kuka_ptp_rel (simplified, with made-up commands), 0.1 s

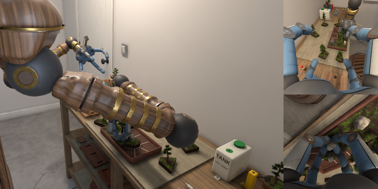R joints 31 65 -99 122 63 -96 83, 478 2 71, 1 0 -100, 99 15 1, 17, tips 0 -16 178, 21 0 179, 0 20 179, -23 0 178. L joints 92 49 -66 109 121 -91 77, 538 385 337, 22 -91 -34, -63 -40 67, 131, tips 0 76 179, 76 0 179, 0 -75 179, -76 0 179. Torso joints 398. Base. Camera -12 -808 690, 56 74 -38, 81 -58 6

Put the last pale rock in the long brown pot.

R: PTP_REL {A1 0.08, A2 -0.08, A3 -0.15, A4 -0.05, A5 -0.14, A6 0.09, A7 -0.07}
R: GRIP(1.7)
L: GRIP(131.9)
